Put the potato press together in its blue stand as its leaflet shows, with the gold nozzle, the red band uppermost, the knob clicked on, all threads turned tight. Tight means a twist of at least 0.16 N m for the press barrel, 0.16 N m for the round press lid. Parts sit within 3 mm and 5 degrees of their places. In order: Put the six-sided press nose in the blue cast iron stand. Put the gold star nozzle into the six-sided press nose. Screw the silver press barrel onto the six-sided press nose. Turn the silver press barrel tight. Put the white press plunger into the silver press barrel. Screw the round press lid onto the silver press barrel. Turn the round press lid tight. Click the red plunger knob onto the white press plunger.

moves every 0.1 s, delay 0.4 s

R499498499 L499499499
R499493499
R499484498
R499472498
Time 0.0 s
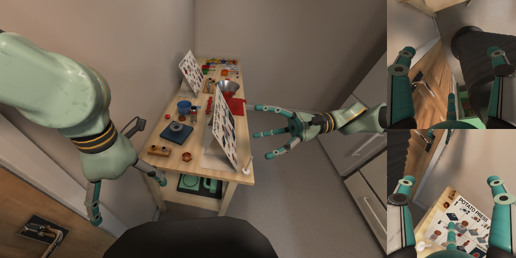C543 R551582332404526504501487599142t500418647i571541647m429541647e627523277 L459583290500600500600500507142t500582647i571459647m429459647e416474263 E496543

R499463498
R499463498
R498468499
R499478499
R499487499
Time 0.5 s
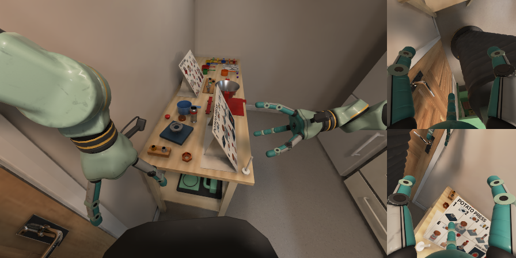C543 R552578332404526504501487599142t500418647i571541647m429541647e627521275 L459583290500600500600500507142t500582647i571459647m429459647e416474263 E496543

hold
hold
hold
hold
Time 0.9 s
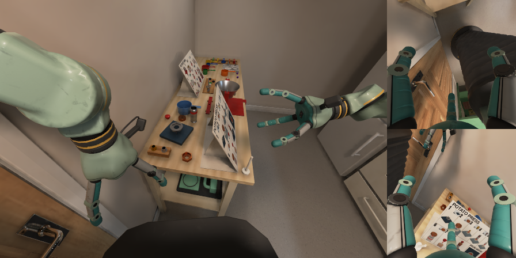C543 R551568332404526504501487599142t500418647i571541647m429541647e625515272 L459583291500600500600500507142t500582647i571459647m429459647e417474264 E496543

hold
R498498498
R498497497
R497497497
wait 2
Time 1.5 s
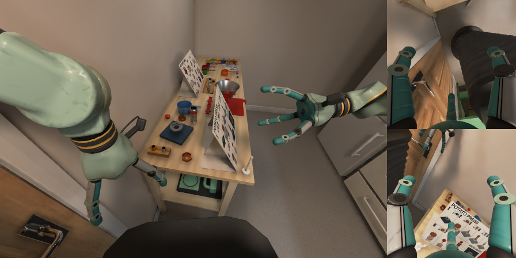C543 R552567332404526504501487599142t500418647i571541647m429541647e625515272 L459583291500600500600500507142t500582647i571459647m429459647e417474264 E496543

hold
hold
B500499503
B500497509
B499494518
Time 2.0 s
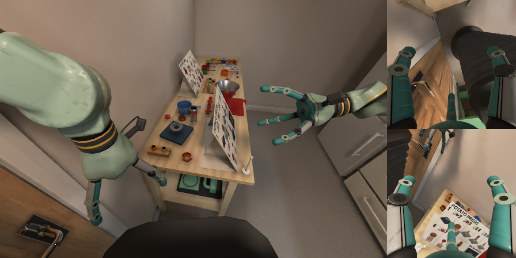C543 R551567332404526504501487599142t500418647i571541647m429541647e625514272 L459583291500600500600500507142t500582647i571459647m429459647e417474264 E496543

B498491526
B498488534
B498486542
B498483550
B498481557
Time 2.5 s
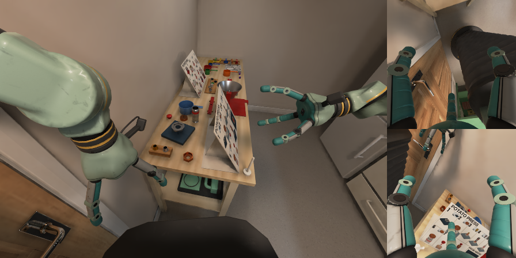C543 R551567332404526504501487599142t500418647i571541647m429541647e626514271 L459583291500600500600500507142t500582647i571459647m429459647e417474264 E496543

B498479563
B498477569
B498475575
L499499498 B498473580
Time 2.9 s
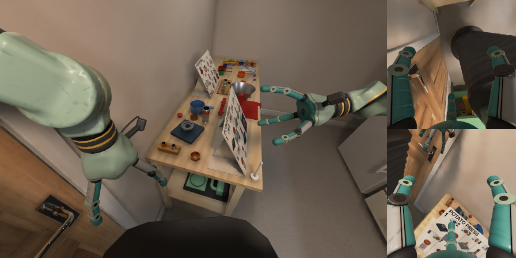C543 R551567332404526504501487599142t500418647i571541647m429541647e625514272 L459583291500600500600500507142t500582647i571459647m429459647e417474264 E496543

B498472583
B497471586
B497470589
B497470591
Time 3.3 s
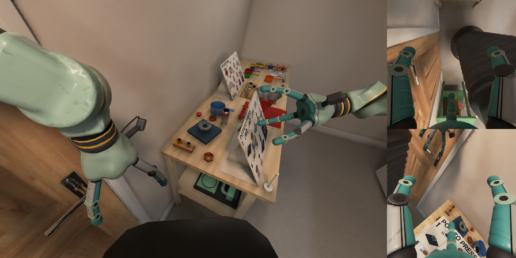C543 R551567332404526504501487599142t500418647i571541647m429541647e626514272 L459583291500600500600500507142t500582647i571459647m429459647e417474264 E496543

B498469591
B498469591
B498469590
B498471589
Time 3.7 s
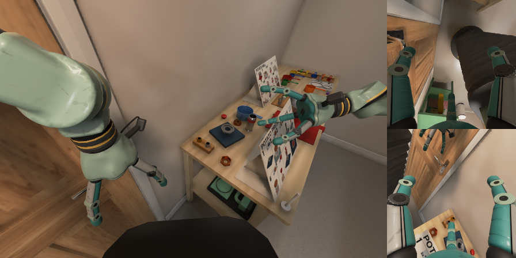C543 R551567332404526504501487599142t500418647i571541647m429541647e625514272 L459583291500600500600500507142t500582647i571459647m429459647e417474264 E496543

B498471586
B497472584
B497473580
B498475575
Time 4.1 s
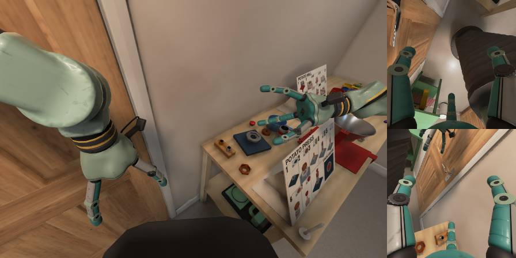C543 R551567332404526504501487599142t500418647i571541647m429541647e625514272 L459583291500600500600500507142t500582647i571459647m429459647e416474264 E496543

B498477569
B498479563
B498481557
B498483550
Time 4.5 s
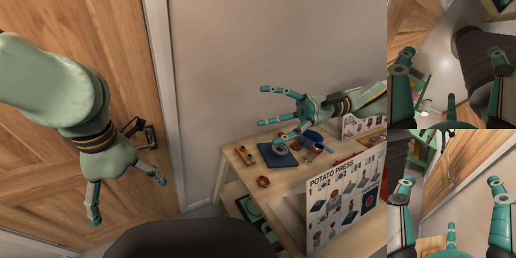C543 R551567332404526504501487599142t500418647i571541647m429541647e625514272 L459583290500600500600500507142t500582647i571459647m429459647e416474263 E496543

B498486543
R499498498 B498488535
B499491526
B499494518
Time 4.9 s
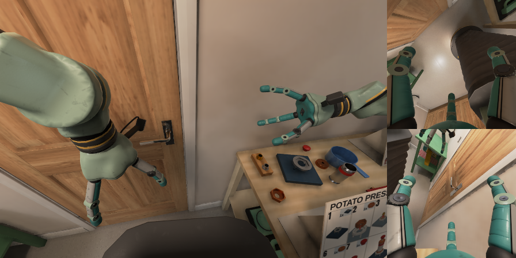C543 R551567332404526504501487599142t500418647i571541647m429541647e625514272 L459583291500600500600500507142t500582647i571459647m429459647e416474264 E496543

B500497509
hold
hold
hold
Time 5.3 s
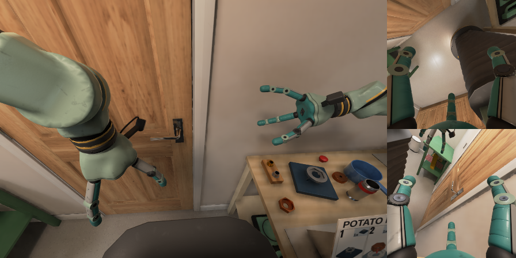C543 R551567332404526504501487599142t500418647i571541647m429541647e625514272 L459583290500600500600500507142t500582647i571459647m429459647e416474263 E496543

hold
hold
R499501498 L499501499
R499506499e499508503 L499507499e500509502
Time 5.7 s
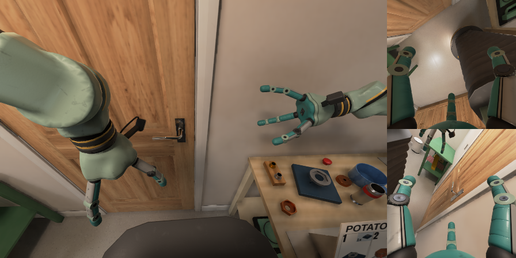C543 R551567332404526504501487599142t500418647i571541647m429541647e625514272 L459583290500600500600500507142t500582647i571459647m429459647e416474263 E496543

R499515499e499517503 L499515499e500517502
R499524499e499526503 L499525499e500526503
R499531499e500531503 L499532499e502530505
R499531499e500532503 L499533499e502531505
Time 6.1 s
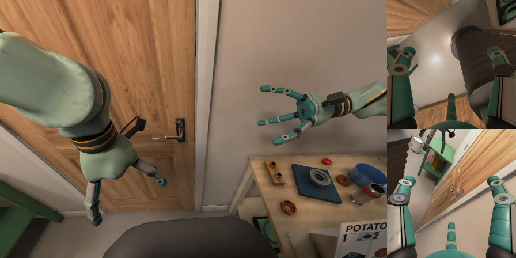C543 R551567332404526504501487599142t500418647i571541647m429541647e625514272 L459583290500600500600500507142t500582647i571459647m429459647e417474264 E496543

R499531498e500531503 L499532498e502531504
R499527498e499529502 L499528498e500530502
R499527498e499529502 L499527498e500529502
R498525498e499528502 L499526498e499528501
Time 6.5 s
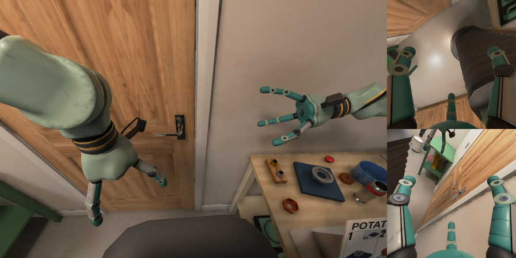C543 R551568332404526504501487599142t500418647i571541647m429541647e625515272 L459584291500600500600500507142t500582647i571459647m429459647e417474264 E496543

R498526499e499528503 L499527499e500529502
R499525499e499528502 L499526499e499529501
R499524499e499527502 L499525499e499529501
R499520499e499525500 L499521499e497527498
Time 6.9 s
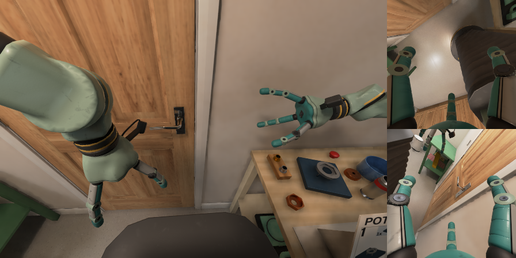C543 R551568332404526504501487599142t500418647i571541647m429541647e625515272 L459585290500600500600500507142t500582647i571459647m429459647e417475265 E496543

R499514498e498519500 L499514499e496522497
Le497513498
hold
hold
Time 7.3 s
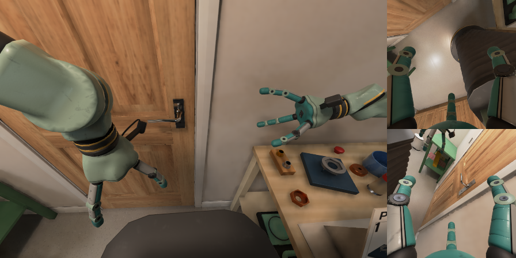C543 R551568332404526504501487599142t500418647i571541647m429541647e625515272 L459584290500600500600500507142t500582647i571459647m429459647e417475265 E496543

hold
hold
hold
R499499499 E498500
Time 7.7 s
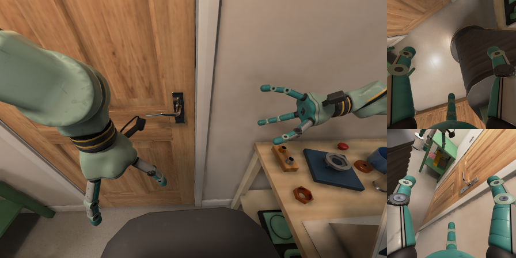C543 R551566332404526504501487599142t500418647i571541647m429541647e625514271 L459582291500600500600500507142t500582647i571459647m429459647e416474263 E496543

E483499
E455499
E420497
E387496
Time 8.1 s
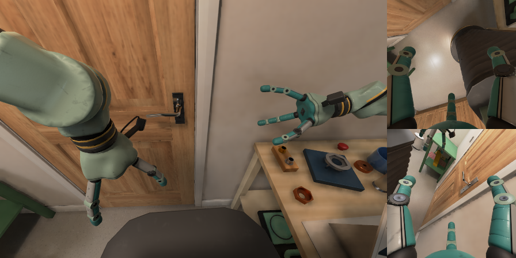C543 R551566332404526504501487599142t500418647i571541647m429541647e625514272 L459583291500600500600500507142t500582647i571459647m429459647e416474264 E496543

E365496
E357496
E365496
E387496
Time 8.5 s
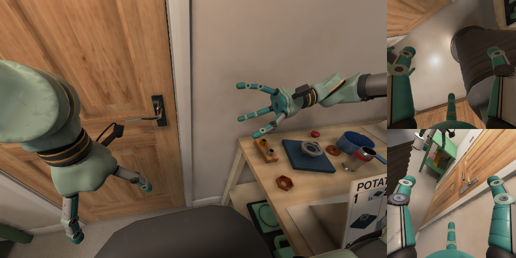C543 R531567340404526486483487598142t500418647i571541647m429541647e615514294 L448583282500600500597500525142t500582647i571459647m429459647e411474248 E486542

E422497
hold
hold
hold
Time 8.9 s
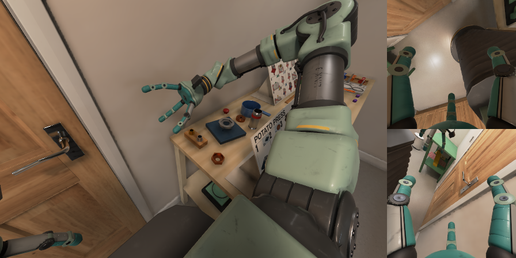C542 R467567340426526438433487573142t500418647i571541647m429541647e562515346 L427583248500600500569500573142t500582647i571459647m429459647e414475199 E453541

hold
hold
hold
R501499499501500500500t500501500i499500500m501500500
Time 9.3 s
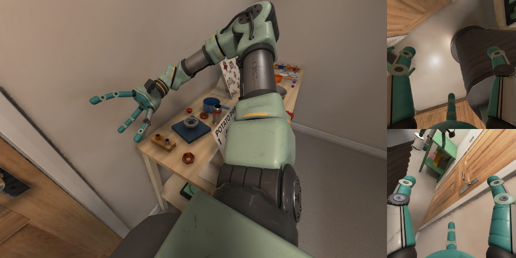C541 R445567332441526424420487558142t500418647i571541647m429541647e537515357 L425583233500600500553500585142t500582647i571459647m429459647e422475182 E442541

R506502501506500500500t500509500i492496500m508496500
R511505503513500501500t500512500i490494500m510494500
R519510506524498502500t500511500i491494500m509494500
R525514508533496503500t500508499i491495499m509495499
R528518510540493504500t500506500i491495500m509495500
R529520510544490504500t500505500i491495500m509495500
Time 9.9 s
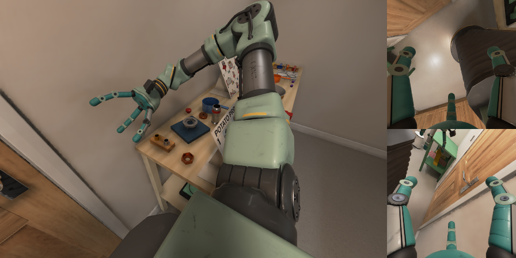C541 R445568332441528425420486558136t500424647i566538647m434538647e536515357 L425583232500600500552500585142t500582647i571459647m429459647e422475182 E441541

R529520510545486504500t500506500i490494500m510494500
R528519510545483503500t500507500i490494500m510494500
R527519510543480501500t500508500i490494500m510494500
R526520509542478500500t500508500i490494500m510494500
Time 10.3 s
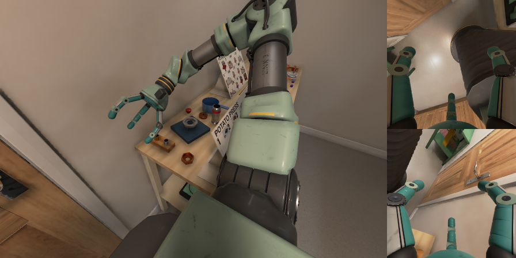C541 R452574335442551436418464545111t500435647i554531647m446531647e542508352 L425583232500600500552500585142t500582647i571459647m429459647e422475182 E441541

R525520509540475498500t500508500i496497500m504497500
R525521508539472497500t500508500i496497500m504497500e488476481
R525521509536470495500t500508500i496498500m504498500e488483487
R525522508534468493500t500502500i495498499m505498499e489489492
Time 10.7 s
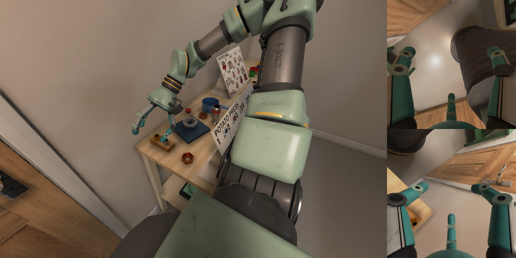C541 R462581340450576458415448507088t500443647i543525647m457525647e546498344 L425583233500600500552500585142t500582647i571459647m429459647e422475182 E441541

R525523509531466491500t500512498i482490495m518490495e487493496
R525524509529464490500t500505500i499500500m501500500e483495499
R525526510526462489500t500501500i502501501m498501501e482500505
R525528510523460487500t500499501i508505502m492505502e483505510
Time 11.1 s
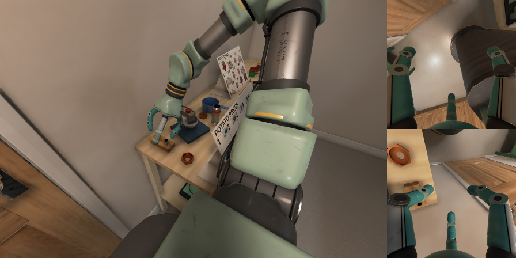C541 R470589344462591481419458459072t500453647i537521647m463521647e543491338 L425584233500600500552500585142t500582647i571459647m429459647e422475183 E441541

R526531510519459486500e488515518
R527534511515457485500i502501500m498501500e493524525
R527537512510457486500e500534531
R526541512505458486500e499537533
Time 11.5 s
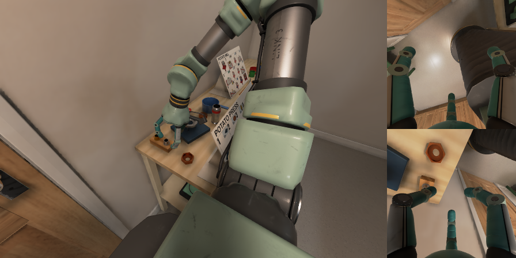C541 R478598348476597499441485421063t500458646i533519646m467519646e540489337 L425583233500600500552500585142t500582647i571459647m429459647e422475182 E441541

R522543511500462489500
R518542508497468491500
R512536505495477494500
R507527502496485496500
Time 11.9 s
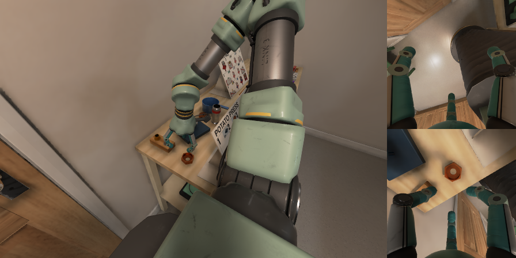C541 R487610352491599507484505401066t500459647i535521646m465521646e538495344 L425583233500600500552500585142t500582647i571459647m429459647e422475182 E441541

R502516500
hold
R500501499500499500500
hold
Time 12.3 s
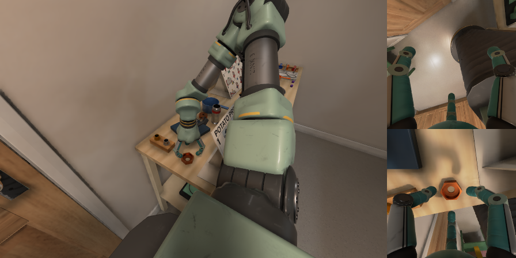C541 R493623354499600502519502402066t500459647i535521646m465521646e535506352 L425584233500600500552500585142t500582647i571459647m429459647e422475182 E441541

hold
hold
R499503498
R497508497
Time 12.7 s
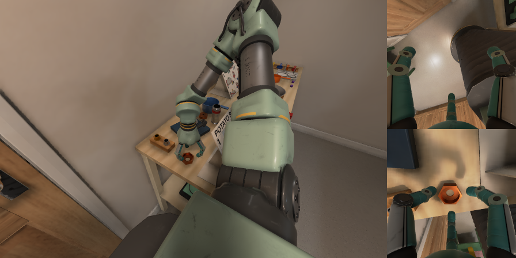C541 R493627355500600500524500403066t500459647i535521646m465521646e534510355 L425584232500600500552500585142t500582647i571459647m429459647e422475182 E441541

R496513497
R496515497
R498514498
R499511498
R500507499
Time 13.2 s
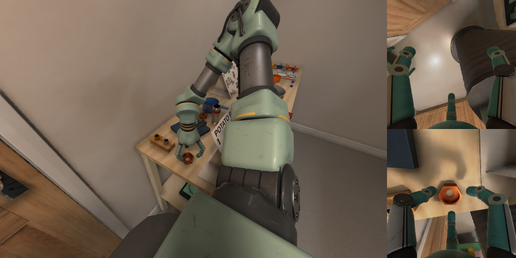C541 R493628354500600500524500403066t500459647i535521646m465521646e533511355 L425584233500600500552500585142t500582647i571459647m429459647e422475182 E441541

hold
hold
hold
hold
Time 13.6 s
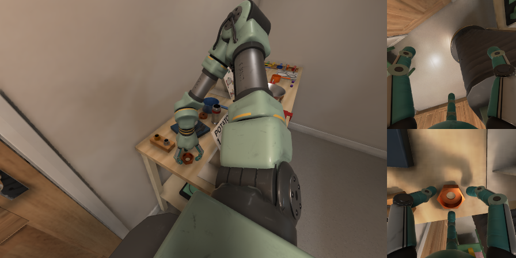C541 R492633354500600500524500403066t500459647i535521646m465521646e531515358 L425584233500600500552500585142t500582647i571459647m429459647e422475182 E441541

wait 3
R500498499
hold
hold
Rt500505500i497498500m503498500
Ri496498500m504497500
Rt500505500i496498500
Rt500506500i496498500m504498500
Rt500506500i496497500m504498500
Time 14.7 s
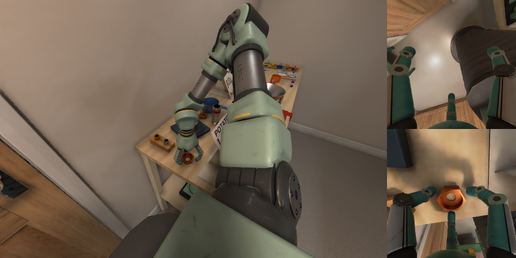C541 R492634354500600500524500403066t500459647i535521646m465521646e530516358 L425584233500600500552500585142t500582647i571459647m429459647e422475182 E441541

Rt500506500i496497500m504498500
Rt500506500i496497500m504498500
Rt500501500i499500500m501500500
Rt500507497i492495497m508495497
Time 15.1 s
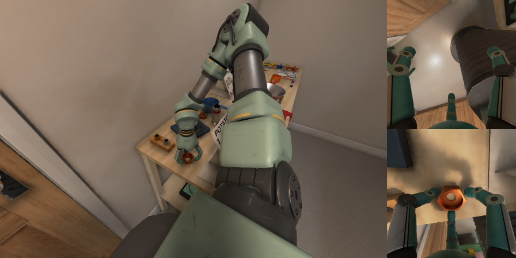C541 R492634354500600500524500403054t500466647i531518646m469518646e530516358 L425584233500600500552500585142t500582647i571459647m429459647e422475182 E441541

R501499499t500513495i484491494m516490494
Rt500517493i479488491m521487491
hold
R501494500501500501500
R501487501503500501500e501489494
R501477509509500503500
R502469522518501505500
R503463539525502507500
